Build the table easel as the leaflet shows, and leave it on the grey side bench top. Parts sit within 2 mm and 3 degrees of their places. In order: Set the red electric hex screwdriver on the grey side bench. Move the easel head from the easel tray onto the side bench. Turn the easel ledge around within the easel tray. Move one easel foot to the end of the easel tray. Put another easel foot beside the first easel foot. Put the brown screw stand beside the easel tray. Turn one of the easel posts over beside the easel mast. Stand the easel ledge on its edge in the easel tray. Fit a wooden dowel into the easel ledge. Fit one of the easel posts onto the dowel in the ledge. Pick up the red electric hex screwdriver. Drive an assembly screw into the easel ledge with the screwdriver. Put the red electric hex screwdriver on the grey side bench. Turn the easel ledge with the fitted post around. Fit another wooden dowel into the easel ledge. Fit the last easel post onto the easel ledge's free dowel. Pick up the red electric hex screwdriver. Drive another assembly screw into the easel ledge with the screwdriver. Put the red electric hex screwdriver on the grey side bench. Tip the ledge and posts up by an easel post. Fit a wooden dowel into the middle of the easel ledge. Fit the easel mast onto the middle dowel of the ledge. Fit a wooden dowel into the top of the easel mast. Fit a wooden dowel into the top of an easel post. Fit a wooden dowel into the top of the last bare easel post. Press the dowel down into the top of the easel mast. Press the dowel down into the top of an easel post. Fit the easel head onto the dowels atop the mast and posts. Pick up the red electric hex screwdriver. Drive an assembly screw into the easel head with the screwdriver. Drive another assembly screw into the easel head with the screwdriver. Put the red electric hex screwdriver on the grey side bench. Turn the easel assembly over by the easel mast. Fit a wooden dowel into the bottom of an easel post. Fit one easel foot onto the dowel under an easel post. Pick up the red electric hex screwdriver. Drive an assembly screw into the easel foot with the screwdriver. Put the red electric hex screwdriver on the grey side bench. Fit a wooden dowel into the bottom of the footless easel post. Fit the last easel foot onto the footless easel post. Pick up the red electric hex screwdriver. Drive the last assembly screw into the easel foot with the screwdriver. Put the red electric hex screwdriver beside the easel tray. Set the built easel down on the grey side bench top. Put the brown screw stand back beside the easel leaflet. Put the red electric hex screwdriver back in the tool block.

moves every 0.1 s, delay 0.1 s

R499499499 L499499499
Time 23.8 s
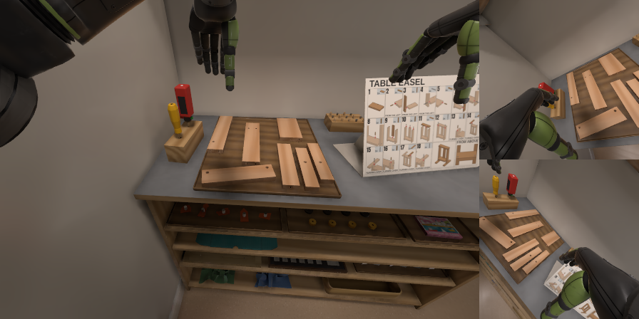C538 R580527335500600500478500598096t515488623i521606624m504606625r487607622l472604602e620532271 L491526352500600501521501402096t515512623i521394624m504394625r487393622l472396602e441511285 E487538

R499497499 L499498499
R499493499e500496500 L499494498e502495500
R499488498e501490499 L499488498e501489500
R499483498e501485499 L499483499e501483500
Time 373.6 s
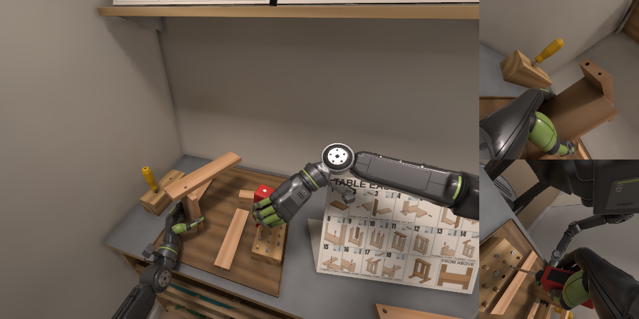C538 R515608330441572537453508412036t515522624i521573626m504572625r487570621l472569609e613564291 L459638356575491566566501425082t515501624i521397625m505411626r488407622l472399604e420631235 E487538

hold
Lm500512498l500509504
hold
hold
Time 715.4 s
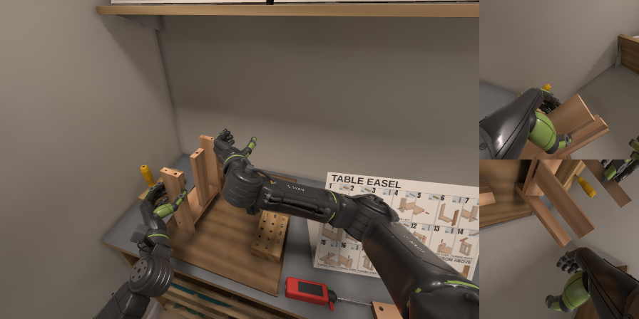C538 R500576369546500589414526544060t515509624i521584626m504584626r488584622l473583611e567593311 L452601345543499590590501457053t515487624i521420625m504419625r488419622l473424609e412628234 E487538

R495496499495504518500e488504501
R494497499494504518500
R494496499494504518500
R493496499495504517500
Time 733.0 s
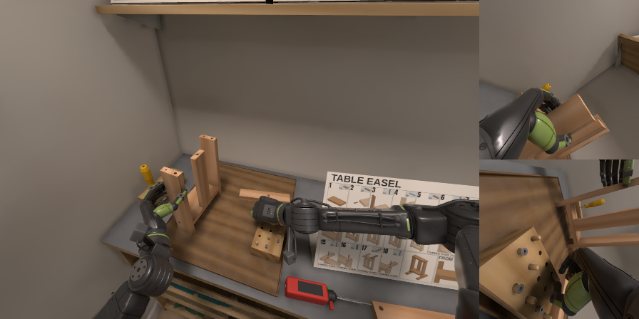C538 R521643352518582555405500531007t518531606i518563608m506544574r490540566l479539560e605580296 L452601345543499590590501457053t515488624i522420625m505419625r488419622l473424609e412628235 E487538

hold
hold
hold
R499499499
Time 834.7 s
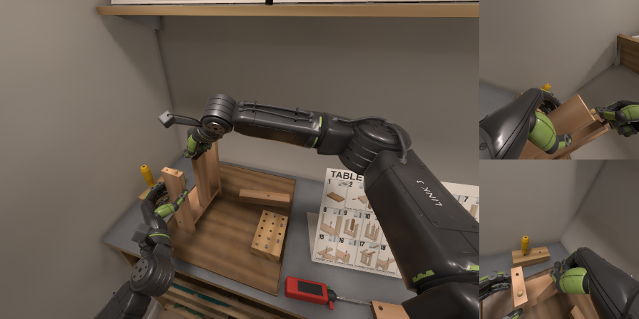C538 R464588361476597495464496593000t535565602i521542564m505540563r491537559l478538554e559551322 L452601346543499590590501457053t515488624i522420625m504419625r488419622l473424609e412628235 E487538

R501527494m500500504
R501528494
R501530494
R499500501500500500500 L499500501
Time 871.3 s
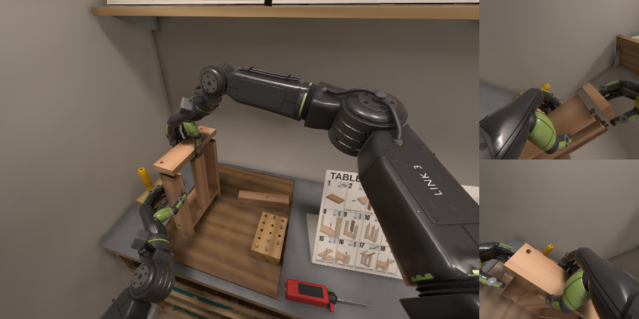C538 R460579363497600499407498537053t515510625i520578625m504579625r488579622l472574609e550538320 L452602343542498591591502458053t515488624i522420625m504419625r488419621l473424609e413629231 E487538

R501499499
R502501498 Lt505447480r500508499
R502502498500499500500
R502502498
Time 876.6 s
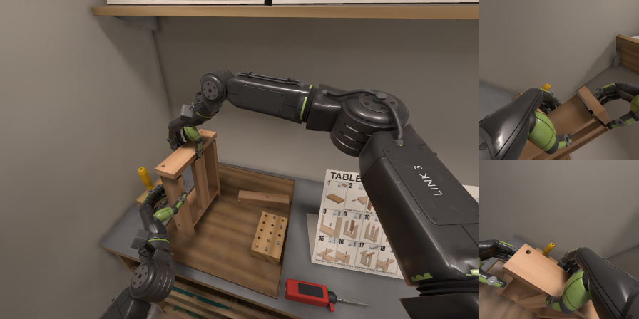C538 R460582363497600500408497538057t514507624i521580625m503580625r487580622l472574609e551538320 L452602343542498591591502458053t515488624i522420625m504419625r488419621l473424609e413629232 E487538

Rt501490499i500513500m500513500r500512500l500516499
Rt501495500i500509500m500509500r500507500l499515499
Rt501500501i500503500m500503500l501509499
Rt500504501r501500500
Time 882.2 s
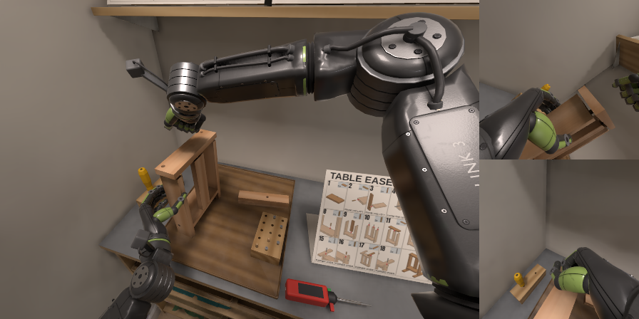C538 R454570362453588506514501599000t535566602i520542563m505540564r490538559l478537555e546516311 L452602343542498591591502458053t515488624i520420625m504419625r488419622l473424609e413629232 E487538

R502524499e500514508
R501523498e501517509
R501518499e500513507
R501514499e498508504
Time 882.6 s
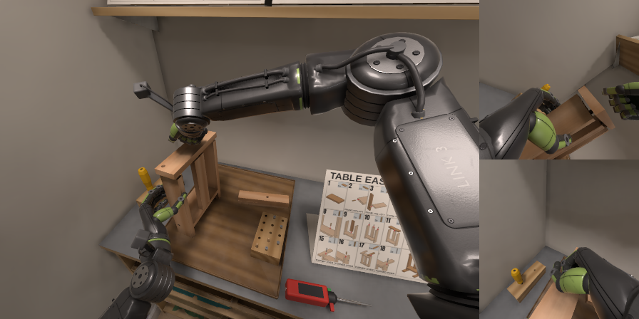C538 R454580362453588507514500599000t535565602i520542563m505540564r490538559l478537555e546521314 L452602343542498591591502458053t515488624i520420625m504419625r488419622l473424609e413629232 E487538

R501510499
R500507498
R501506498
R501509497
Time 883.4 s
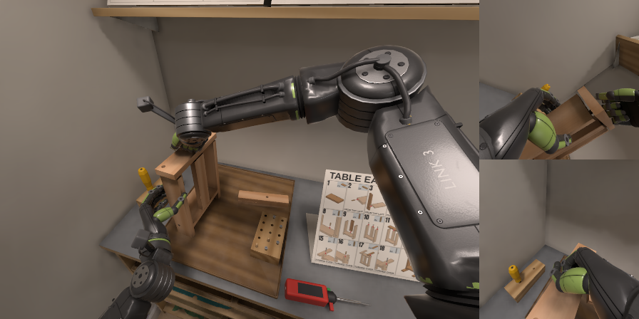C538 R454584363454589509514497599000t535565602i520542563m505540564r490537558l478537555e545523315 L452602343542498591591502458053t515488624i520420625m504419625r488419622l473424609e413629232 E487538

Rr501501500e501513506
hold
hold
R500515496
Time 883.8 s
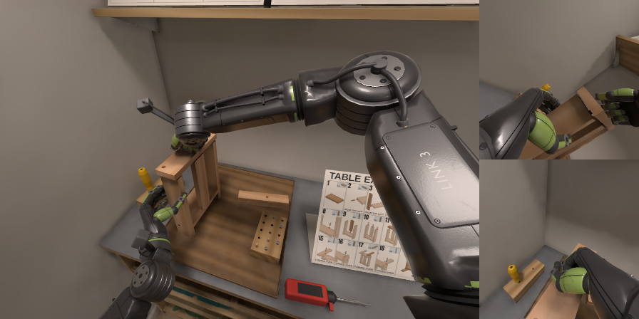C538 R454585363455589509514497599000t535565602i520542563m505540564r490538558l478537555e545525316 L452602344542498591591502458053t514488624i520420625m504419625r488419622l473424609e413629233 E487538

R500516496r500501501
R500517496
R499518496
R499520496
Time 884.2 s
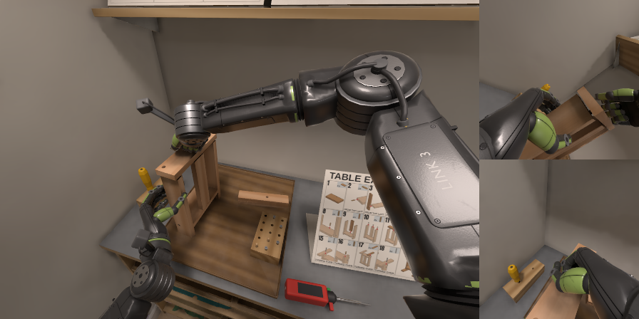C538 R454585363455589509513497599000t535565602i520542563m505540564r490538558l478537555e545525316 L452602344542498591591502458053t514488624i520420625m504419625r488419622l473424609e413629233 E487538

R499521495
R499522495
R499523495
R499525495
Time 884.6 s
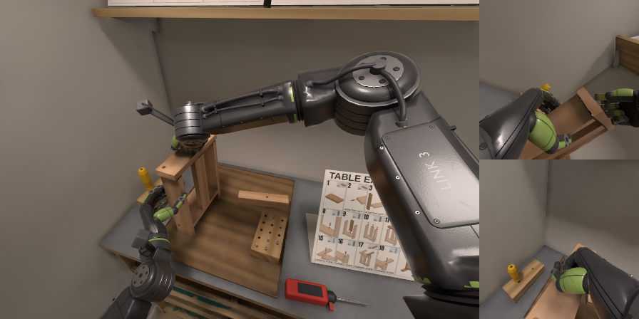C538 R454585363456589510513496599000t535565602i520542563m505540564r490538558l478537555e544525316 L452602344542498591591502458053t514488624i520420625m504419625r488419622l473424609e413629233 E487538

R499526495
R499527494r501500501
R500500501500500500500 L500500501500500500500
hold
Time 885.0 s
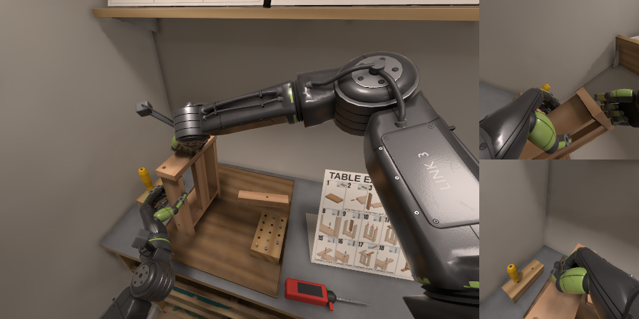C538 R454585363457590510513495599000t535565602i520542563m505540564r490538559l478537555e544524316 L452602344542498591591502458053t514488624i520420625m504419625r488419622l473424609e413629233 E487538

hold
hold
hold
Rr499500499
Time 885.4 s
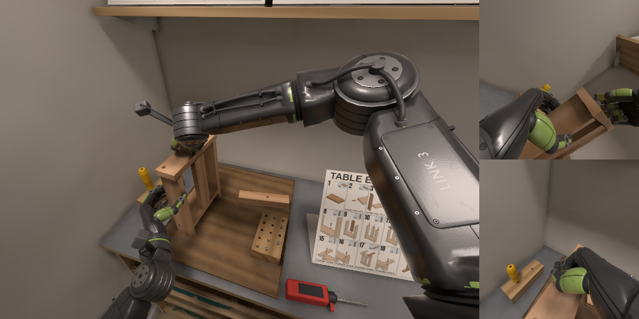C538 R454585363457590510513495599000t535565602i520542563m505540564r491538559l478537555e545525315 L452602343542498591591502458053t515488624i520420625m504419625r488419622l473424609e414629232 E487538

hold
hold
R501490499
R502480501
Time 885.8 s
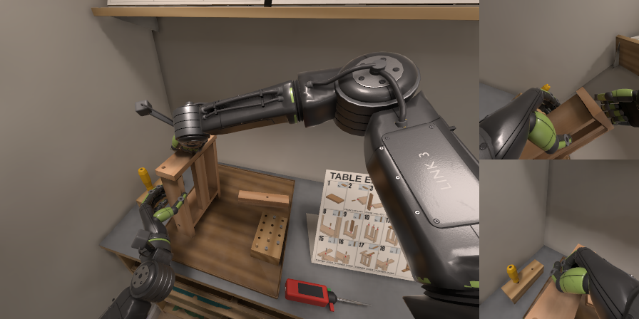C538 R454585363456589510513495599000t535565602i520542563m505540564r490538559l478537555e545524315 L452602343542498591591502458053t515488624i520420625m504419625r488419622l473424609e413629232 E487538

R507479512499500501500
R512486525498500502500e507501501
R517496536498501502500
R519503540498501502500
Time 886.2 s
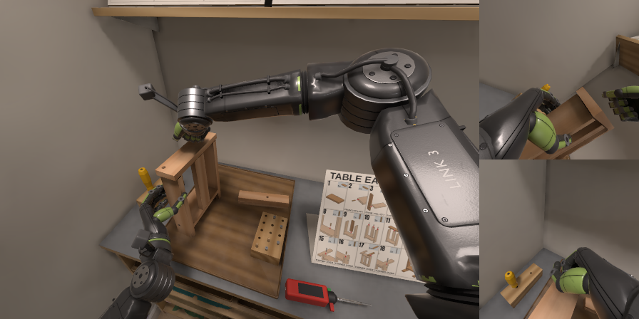C538 R457578371455589508513498599000t535565602i520542563m505540564r490538559l478537554e548525316 L452602343542498591591502458053t515488624i520420625m504419625r488419622l473424609e414629232 E487538

R515509533498500502500 Lt503447480i501531493r500508499
R511511523499500502500
R506511511
R502510502
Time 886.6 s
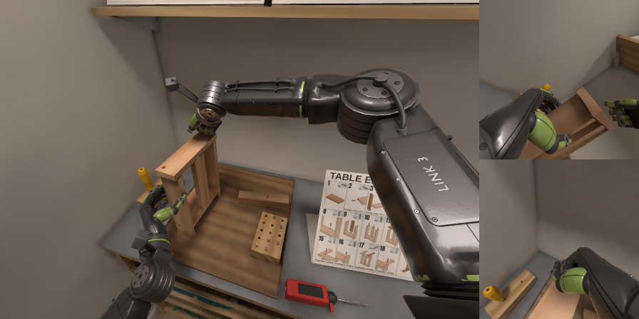C538 R463583383453588506514501599000t535565602i520542563m505540564r490538559l478537554e550532318 L452602343542498591591502458053t515488624i522420626m504419625r488419622l473424609e413629232 E487538

R500509499
R500508498
R500510497
R500513497r501500501
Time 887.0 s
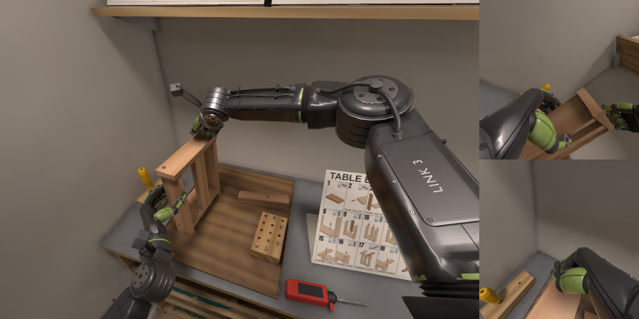C538 R463585384453588507514500599000t535565602i520542563m505540564r490537558l478537554e549533319 L452602343542498591591502458053t515488624i522420626m504419625r488419622l473424609e413629232 E487538

R500516497e497503501
R500517496e498503501
R499517496e499506502
R499517497r501501500e500509503
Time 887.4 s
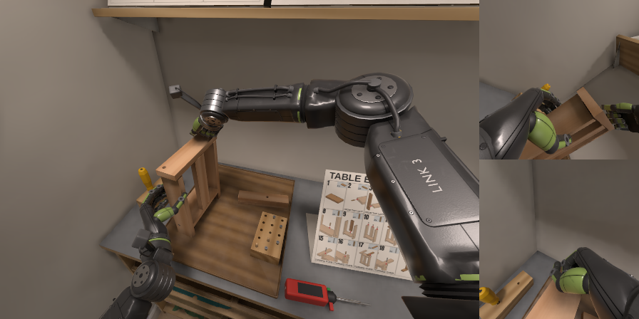C538 R463585385454588508514498599000t535565602i520542563m505540564r490537559l478537555e549532319 L452602344542498591591502458053t515488624i522420626m504419625r488419622l473424609e413629233 E487538

hold
hold
R500517496r500501501
R500519496
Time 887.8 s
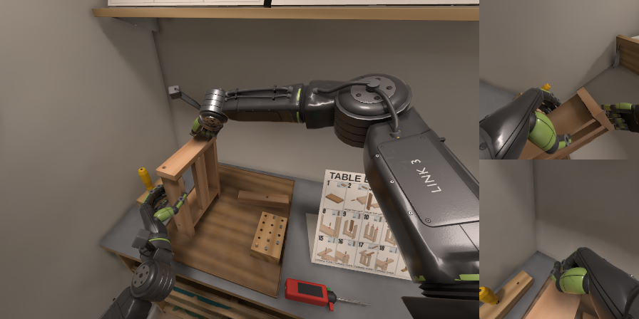C538 R463585385454589508513498599000t535565602i520542563m505540564r490537558l478537554e548532319 L452602344542498591591502458053t515488624i522420626m504419625r488419622l473424609e413629233 E487538

R499520496
R499521496
R499523495
R499524495
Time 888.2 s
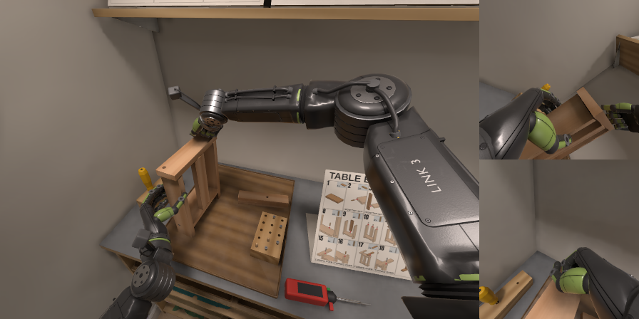C538 R463585385455589509513497599000t535565602i520542563m505540564r490538559l478537555e548532319 L452602344542498591591502458053t515488624i522420626m504419625r488419622l473424609e413629233 E487538

R499525495
R498526495
R498528495
R498529494r501501500
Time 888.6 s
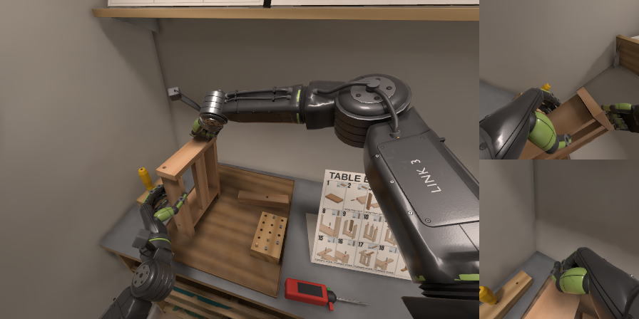C538 R463586385455589509513496599000t535565602i520542563m505540564r490538559l478537555e548532319 L452602344542498591591502458053t515488624i522420626m504419625r487419622l473424609e413629233 E487538

R498530494
R498531494
R500500501500500500500 L500500501
hold
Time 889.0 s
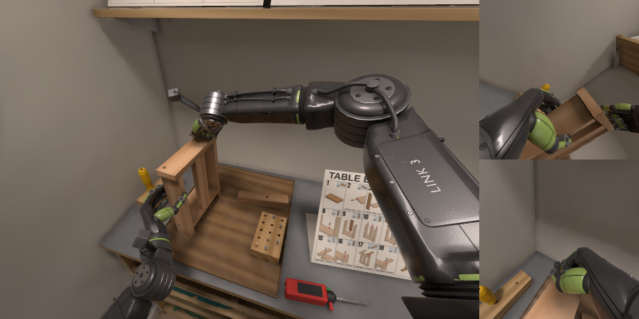C538 R463586384457590510513496599000t535565602i520542563m505540564r490538559l478537555e548532319 L452602344542498591591502458053t514488624i522420626m504419625r488419622l473424609e413629233 E487538

R498500502r501500500
Rr500499500
hold
hold
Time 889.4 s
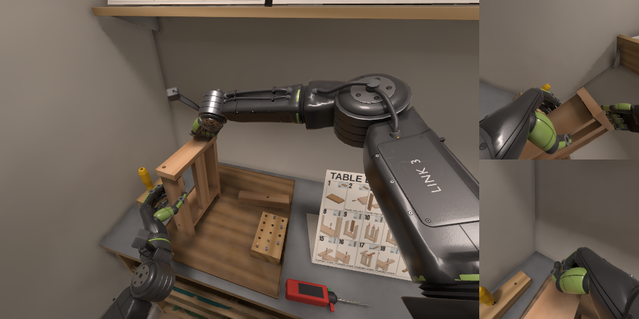C538 R463586384456589510513495599000t535565602i520542563m505540564r491538559l478537555e549532318 L452602343542498591591502458053t515488624i522420626m504419625r488419622l473424609e414629232 E487538

hold
Rr499500499 L500500499500500500500
hold
R500499498 L501500500
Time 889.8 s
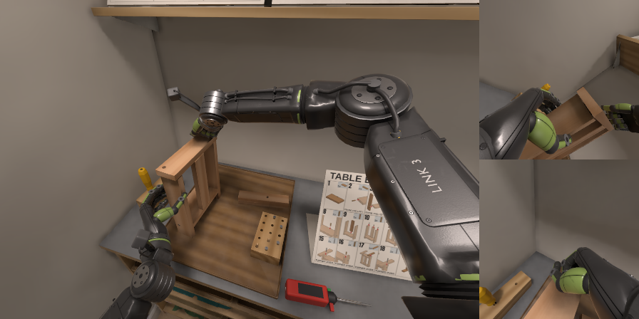C538 R463586384456589510513496599000t535565602i520542563m505540564r490538559l478537555e549532318 L452602343542498591591502458053t515488624i522420626m504419625r488419622l473424609e414629232 E487538

R500491498
R500482497 Lt504447480i498530492
R496477489
R491480477499500501500e498484494
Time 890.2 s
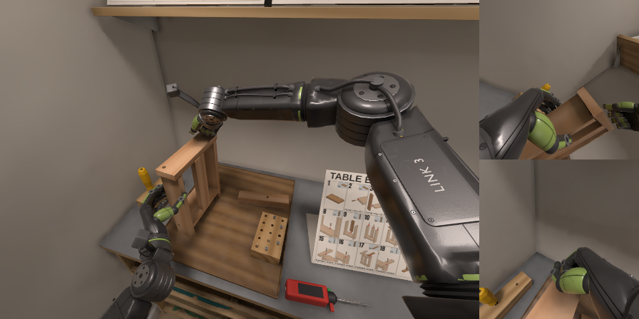C538 R463581383456589510513496599000t535565602i520542563m505540564r490538558l478537555e549529317 L452602343542498591591502458053t515488624i522420626m504419625r488419622l473424609e414629232 E487538

R484487463498500501500e495482493 L501500499
R480494454498500501500e493485493
R478498450498500501500e490487493
R479500450498501501500e487490494
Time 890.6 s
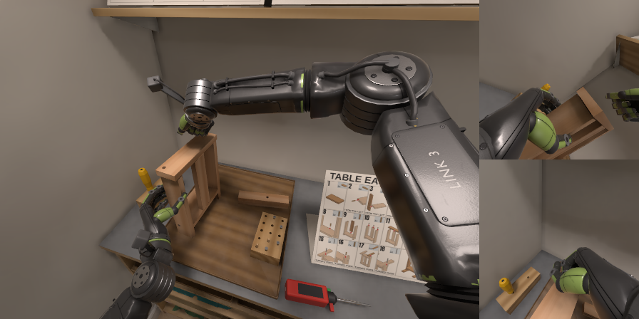C538 R456577367454589508513498599000t535565602i520542563m505540564r490538558l478537554e547522314 L452602343542498591591502458053t515488624i521420626m504419625r487419622l473424609e414629232 E487538

R480502451e485490494
R482505454499500501500e484492494
R485507461e485496495
R489509471e487499497
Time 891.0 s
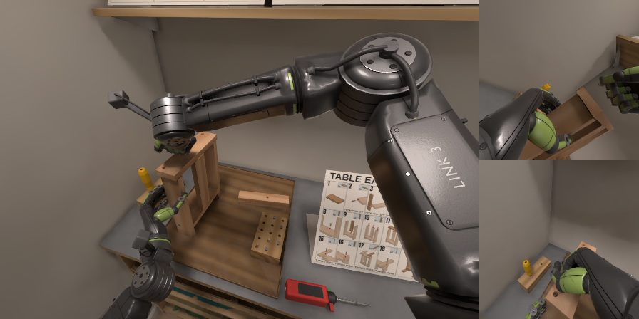C538 R447579346453588507514500599000t535565602i520542563m505540564r490538558l478537554e540519312 L452602343542498591591502458053t515488624i521420626m504419625r487419622l473424609e414629232 E487538

R494511483e491502500
R498513493e495505502
R501511498e498505502
R501508499
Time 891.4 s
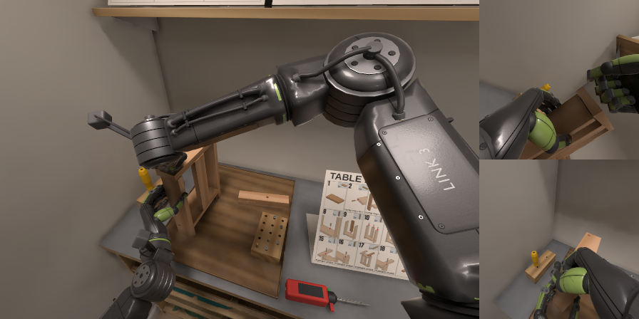C538 R444584340453588507514500599000t535565602i520542563m505540564r490538558l478537554e537520312 L452602343542498591591502458053t515488624i521420626m504419625r487419622l473424609e414629232 E487538

R501507498
R501508497499500500500
R501510497r501500501
R501512497
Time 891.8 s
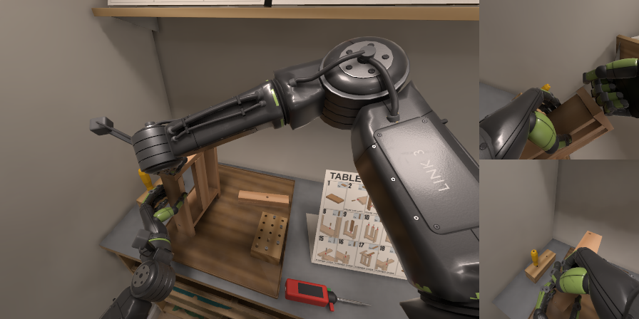C538 R444585341453588507514499599000t535565602i520542563m505540564r489537558l478537554e536521312 L452602344542498591591502458053t515488624i521420626m504419625r487419622l473424609e414629232 E487538

hold
hold
R500512498r501501501
R500513497
